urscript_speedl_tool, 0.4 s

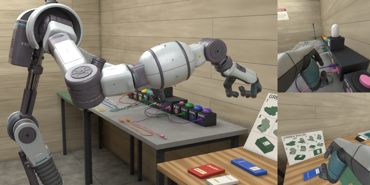R 388 252 1300, 11 88 46, 97 0 -23, 10, tips 24 37 133, 26 80 135, 9 54 92. L 147 484 2265, 32 87 39, 51 19 -84, 10, tips 24 -37 133, 26 -80 135, 9 -54 93. Base. Camera 553, 0 17 98, 100 1 0

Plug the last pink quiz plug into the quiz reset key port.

speedl(in_tool([0.000, 0.000, 0.000, 0.00, 0.00, 0.00]), a=5) # right
rq_move(234) # right
set_thumb([0.000, 0.000, 0.000]) # right
set_index([0.000, 0.000, 0.000]) # right
set_middle([0.000, 0.000, 0.000]) # right
speedl(in_tool([-0.039, -0.009, -0.068, -0.06, 0.00, -0.02]), a=5) # left
rq_move(233) # left
set_thumb([0.000, 0.000, 0.000]) # left
set_index([0.000, 0.000, 0.000]) # left
set_middle([0.000, 0.000, 0.000]) # left
set_base([0.000, 0.000, 0.000])
